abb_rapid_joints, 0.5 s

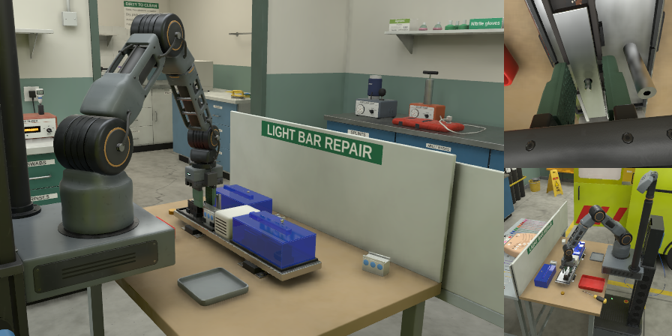R joints -31 40 107 0 32 -59, 438 227 87, 1 0 -100, 100 0 1, 28. Torso joints 581. Base. Camera -241 -951 513, 57 79 -23, 81 -58 2
MoveAbsJ [-31.0,40.4,107.5,-0.1,31.8,-59.0], vmax, fine, tool0;
g_MoveTo 28.4;
Set_torso [581.4];
Set_base [0.0,0.0,0.0];

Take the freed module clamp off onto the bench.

MoveAbsJ [-31.0,40.5,107.5,0.1,31.6,-59.3], vmax, fine, tool0;
g_MoveTo 15.6;
Set_base [0.2,0.0,0.0];
